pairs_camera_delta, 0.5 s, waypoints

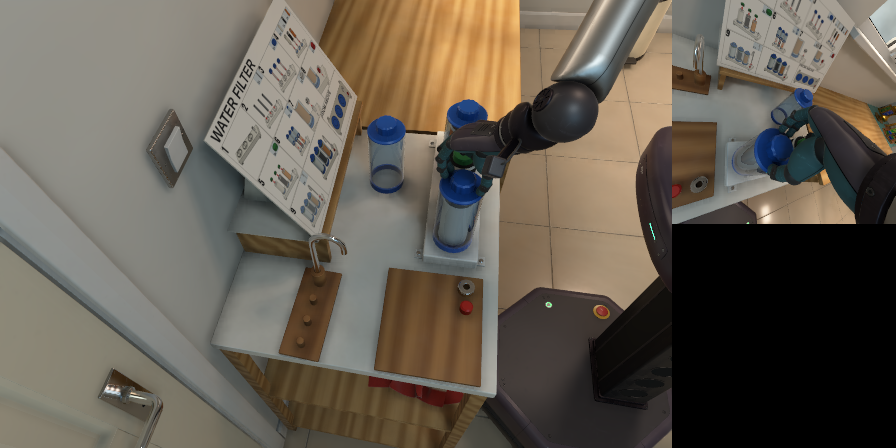R 223 -78 816, 10 56 82, -70 -54 46, 55, tips 15 12 125, 24 81 125, 6 82 125, -10 40 66, -22 39 59. Base. Camera 868, -9 -57 -82

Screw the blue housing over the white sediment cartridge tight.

position x=+2 y=-1 z=+0 rotation rx=-5.3 ry=-30.5 rz=-44.2 grip=-11 thumb thumb_x=+0 thumb_y=+6 thumb_z=+0 index index_x=+0 index_y=-7 index_z=+0 middle middle_x=+0 middle_y=-7 middle_z=+0 ring ring_x=+0 ring_y=+0 ring_z=+0 little little_x=+1 little_y=+0 little_z=+0 | base forward=+0 left=+0 turn_left=+0.0
